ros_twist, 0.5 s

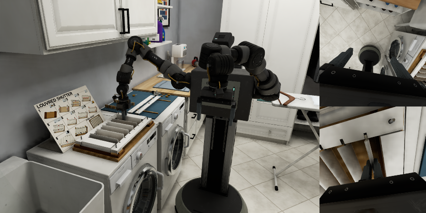R 229 -601 63, 0 0 -100, -100 -3 0, 8. L 605 59 336, 0 0 -100, 0 -100 0, 110. Base. Camera 1396 180 692, -85 -38 -37, -41 91 0

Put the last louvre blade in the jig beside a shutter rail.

right_twist: {linear: {x: 0.000, y: -0.001, z: -0.011}, angular: {x: 0.00, y: 0.00, z: 0.00}}
right_gripper: {position: 0.000}
left_twist: {linear: {x: 0.000, y: 0.000, z: 0.000}, angular: {x: 0.00, y: 0.00, z: 0.00}}
left_gripper: {position: 0.110}
cmd_vel: {linear: {x: 0.000, y: 0.000}, angular: {z: 0.000}}
